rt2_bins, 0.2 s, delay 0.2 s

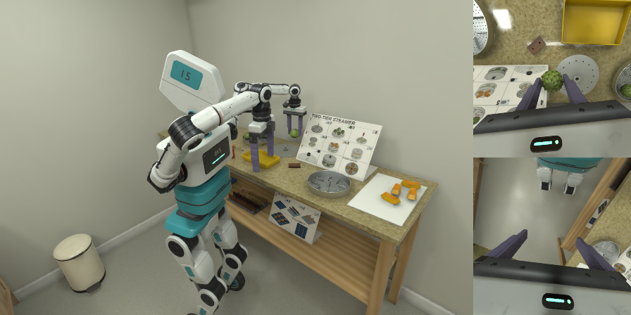R 371 -18 318, 0 0 -100, 0 100 0, 128. L 292 619 173, 1 0 -100, -98 18 -1, 56. Base. Camera 753 -844 800, -46 76 -45, 87 48 -9

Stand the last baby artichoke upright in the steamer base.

0 128 128 128 128 128 128 0 128 128 128 128 128 128 163 95 126 146
